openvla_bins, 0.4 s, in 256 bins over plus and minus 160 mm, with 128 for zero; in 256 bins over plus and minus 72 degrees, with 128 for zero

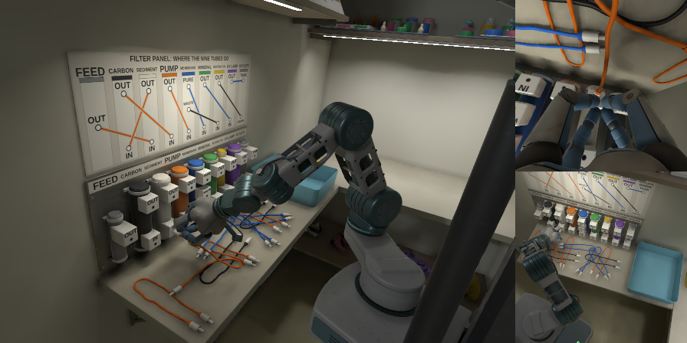R -208 166 871, -71 42 56, -68 -18 -71, 11, tips 0 -16 155, 14 0 155, 0 14 155, -14 0 155. Base. Camera 1472, 8 -91 -40

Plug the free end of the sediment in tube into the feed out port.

131 148 102 136 113 93 26 128 128 128 128 128 128 128 128 128 128 128 128 128 128 128
